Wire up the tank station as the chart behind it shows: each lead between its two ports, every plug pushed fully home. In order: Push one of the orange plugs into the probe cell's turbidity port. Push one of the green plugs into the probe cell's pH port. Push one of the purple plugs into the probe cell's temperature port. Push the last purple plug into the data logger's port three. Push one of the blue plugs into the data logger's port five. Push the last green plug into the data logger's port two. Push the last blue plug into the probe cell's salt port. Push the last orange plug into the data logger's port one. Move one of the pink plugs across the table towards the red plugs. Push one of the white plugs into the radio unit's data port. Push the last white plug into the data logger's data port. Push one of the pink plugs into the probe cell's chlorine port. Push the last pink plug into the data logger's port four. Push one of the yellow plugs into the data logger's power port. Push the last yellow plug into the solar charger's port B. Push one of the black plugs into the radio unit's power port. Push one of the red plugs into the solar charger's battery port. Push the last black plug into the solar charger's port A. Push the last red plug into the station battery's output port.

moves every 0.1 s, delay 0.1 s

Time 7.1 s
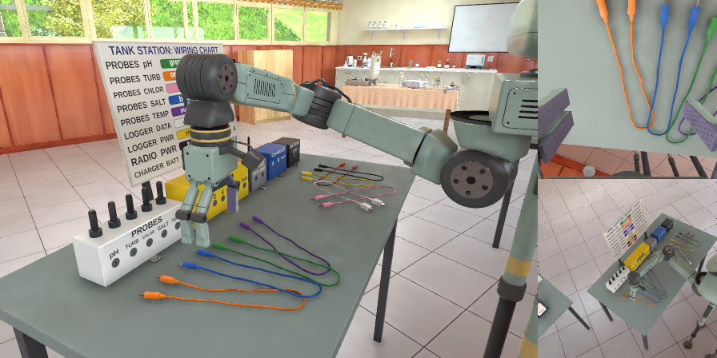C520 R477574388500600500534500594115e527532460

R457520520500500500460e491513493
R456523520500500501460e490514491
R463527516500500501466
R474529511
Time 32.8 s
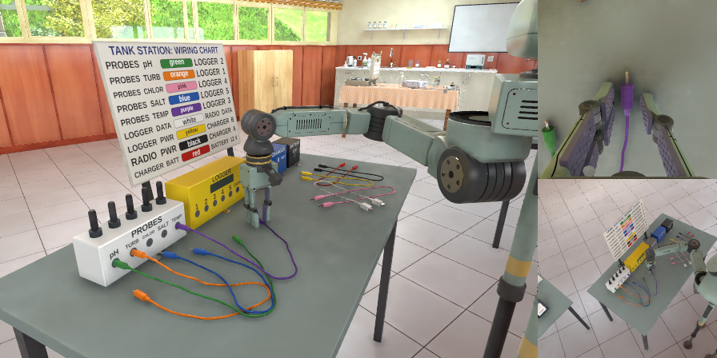C520 R493607465500600500580500560030e577550498

R500500500500500500470
hold
hold
hold
hold
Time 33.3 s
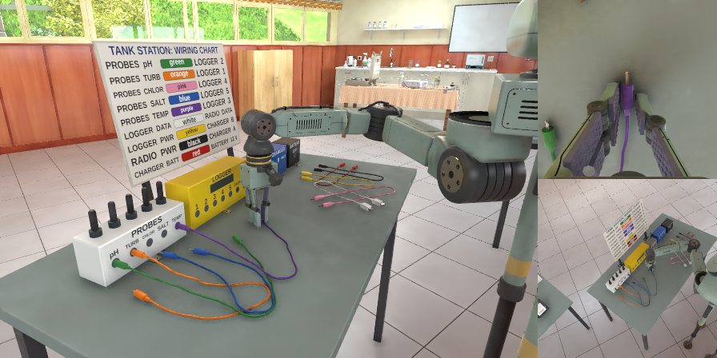C520 R493607465500600500580500560014e577550498

hold
hold
hold
R500497500
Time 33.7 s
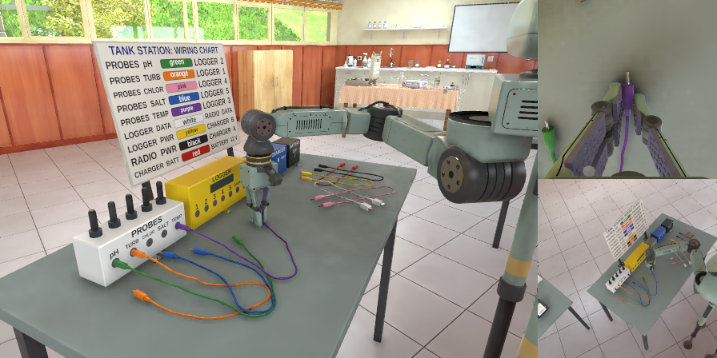C520 R493607465500600500580500560012e577550498

R500492500
R500484500
R500475500500499500500
R495471500500495500500e495485497
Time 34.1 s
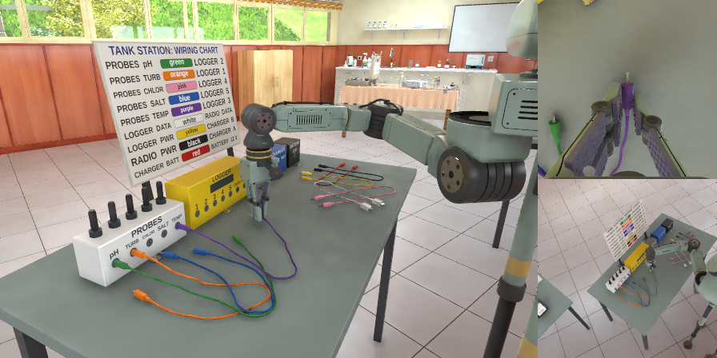C520 R493602465500600500580500560012e577549498

R488474501500488499500e488485495
R478484503500481499500e479492493
R468496505500475500500e473501492
R465506507501476500500e471506491
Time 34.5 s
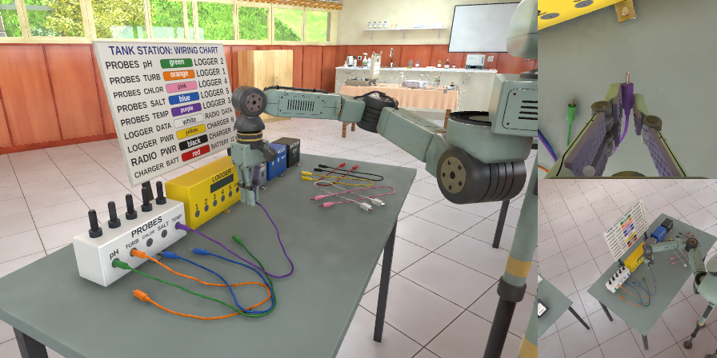C520 R486593466501600499565500576012e572543496

R468513509501482501500e476508492
R476514508500489501500
R485511506
R493507504
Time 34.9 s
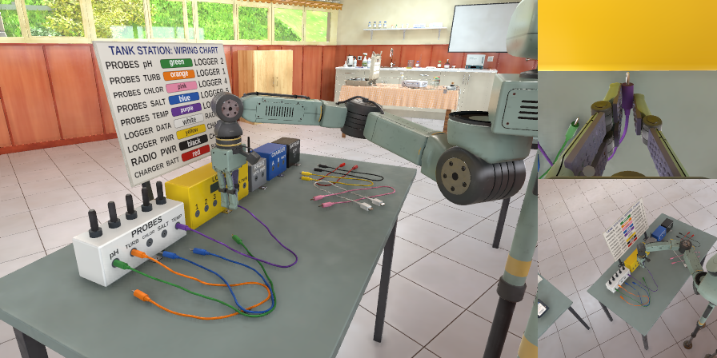C520 R474597469501600499546500589012e561546492

hold
hold
R500500500
hold
R498500500
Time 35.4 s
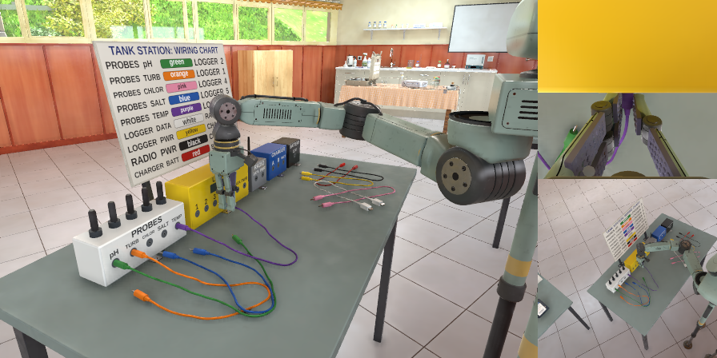C520 R473598470500600500546500589012e560547492

R496500501500499500500
R495500502
R495500503
R493500504
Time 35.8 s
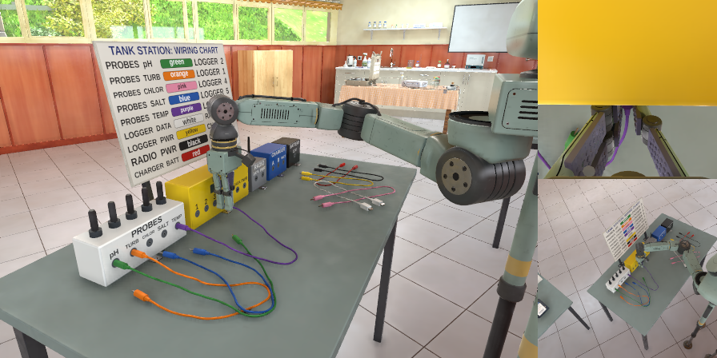C520 R471598470500600500545500589012e559548491

R491500504
R490500505
R488500506
R489500506
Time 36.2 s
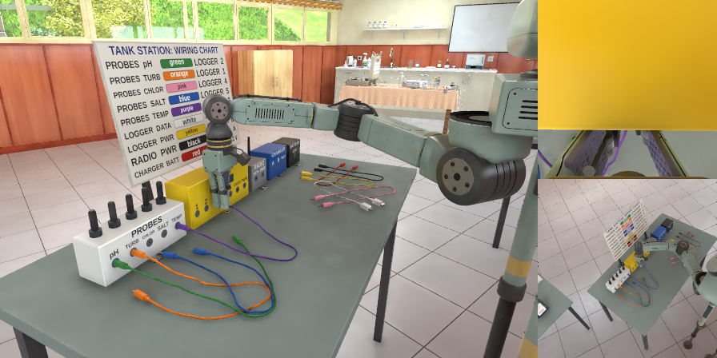C520 R468598472502600499545500589012e556548490

hold
R493500504
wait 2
R497500501
R501500500e503495501
